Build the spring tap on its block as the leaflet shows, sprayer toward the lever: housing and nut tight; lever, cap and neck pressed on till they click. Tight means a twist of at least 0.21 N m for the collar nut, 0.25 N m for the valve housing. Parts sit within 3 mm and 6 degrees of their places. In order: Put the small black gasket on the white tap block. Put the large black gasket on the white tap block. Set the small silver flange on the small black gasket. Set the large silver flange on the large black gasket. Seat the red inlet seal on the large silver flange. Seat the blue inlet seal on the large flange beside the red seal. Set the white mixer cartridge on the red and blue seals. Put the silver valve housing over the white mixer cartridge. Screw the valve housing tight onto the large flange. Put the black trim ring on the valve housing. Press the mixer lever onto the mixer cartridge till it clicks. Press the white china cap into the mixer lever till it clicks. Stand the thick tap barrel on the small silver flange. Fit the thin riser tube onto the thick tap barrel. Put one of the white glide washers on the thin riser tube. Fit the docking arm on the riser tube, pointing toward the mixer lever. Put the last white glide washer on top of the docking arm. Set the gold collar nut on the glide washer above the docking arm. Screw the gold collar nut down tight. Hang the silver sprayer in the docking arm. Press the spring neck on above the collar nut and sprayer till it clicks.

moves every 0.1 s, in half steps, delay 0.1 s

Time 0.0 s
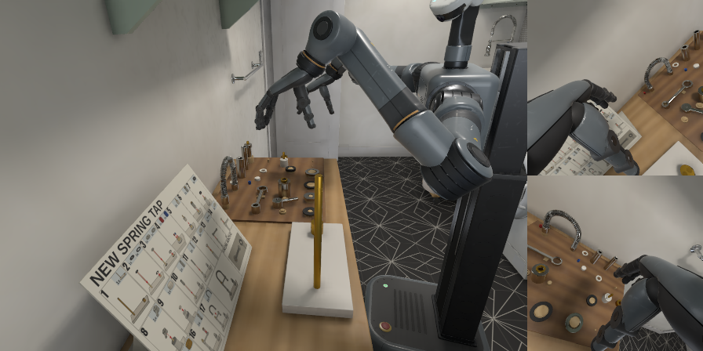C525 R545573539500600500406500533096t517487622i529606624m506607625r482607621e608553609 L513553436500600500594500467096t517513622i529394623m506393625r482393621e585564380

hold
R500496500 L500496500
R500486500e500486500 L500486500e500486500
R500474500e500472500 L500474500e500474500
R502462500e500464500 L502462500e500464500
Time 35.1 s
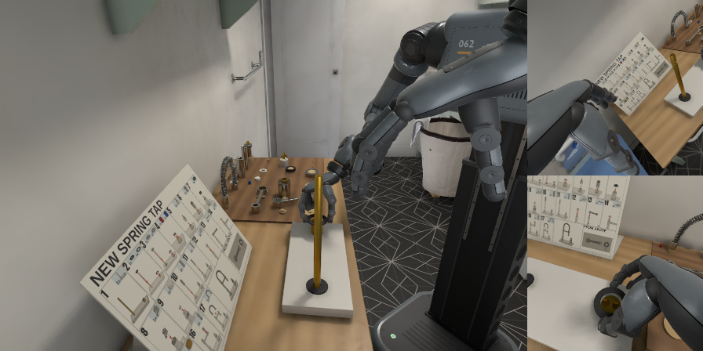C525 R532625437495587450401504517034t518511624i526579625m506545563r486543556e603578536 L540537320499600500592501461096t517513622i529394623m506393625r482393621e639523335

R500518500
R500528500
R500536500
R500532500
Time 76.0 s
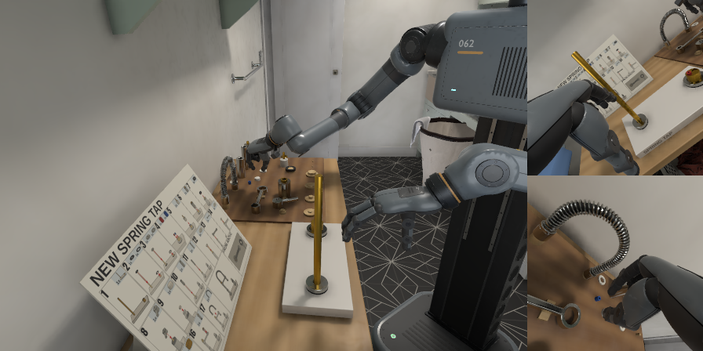C525 R488619518502594534412485545010t517528624i525564625m506544575r487540567e585570538 L552597376475597506594526479096t517513622i529394623m506393625r482393621e673568349

R467540553494518503500
R478530535496514503500
R489516516
hold
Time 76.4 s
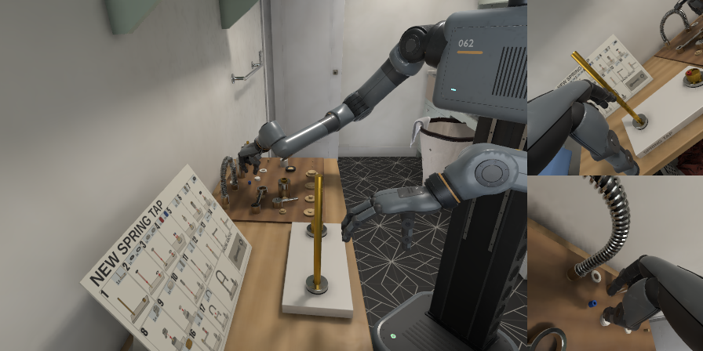C525 R481627528505595529419487557010t517528624i525564625m506544575r487540567e582570535 L552597376475597506594526479096t517513622i529394623m506393625r482393621e673568349

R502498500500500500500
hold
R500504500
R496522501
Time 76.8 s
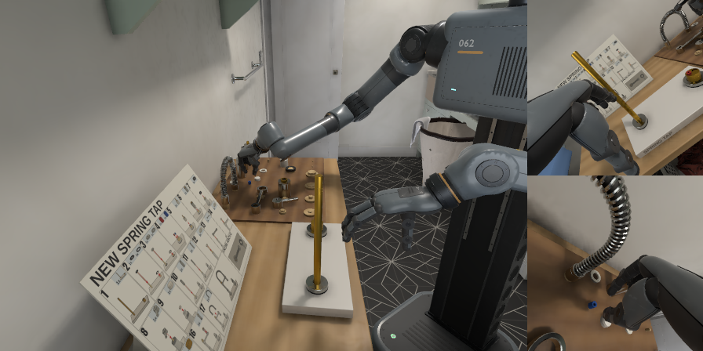C525 R481627528505596529419487557010t517528624i525564625m506544575r487540567e582570535 L552597376475597506594526479096t517513622i529394623m506393625r482393621e673568349

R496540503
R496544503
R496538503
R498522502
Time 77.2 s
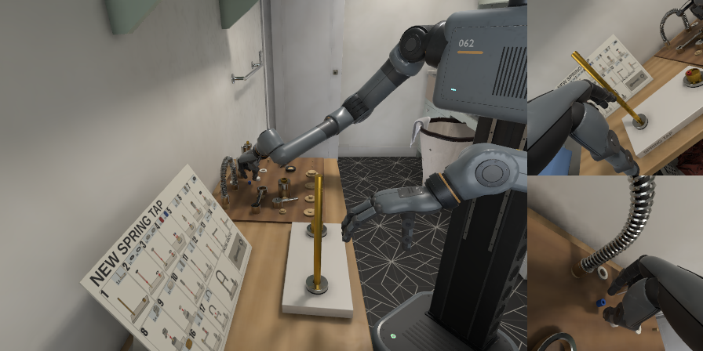C525 R480635529505595529419487557010t517528624i525564625m506544575r487540567e581572531 L552597376475597506594526479096t517513622i529394623m506393625r482393621e673568349

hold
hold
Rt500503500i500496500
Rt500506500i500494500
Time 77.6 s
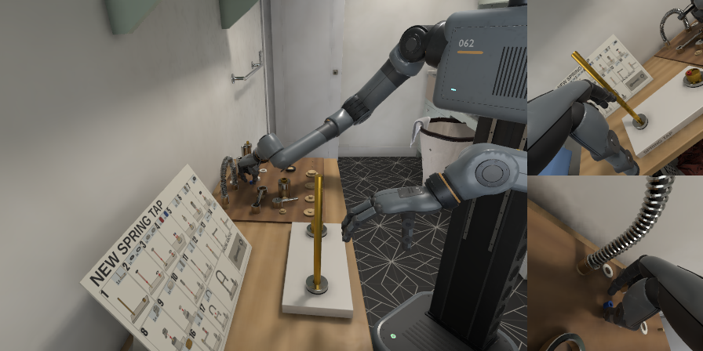C525 R480637529505595529419487557010t517528624i525564625m506544575r487540567e581572531 L552597376475597506594526479096t517513622i529394623m506393625r482393621e673568349

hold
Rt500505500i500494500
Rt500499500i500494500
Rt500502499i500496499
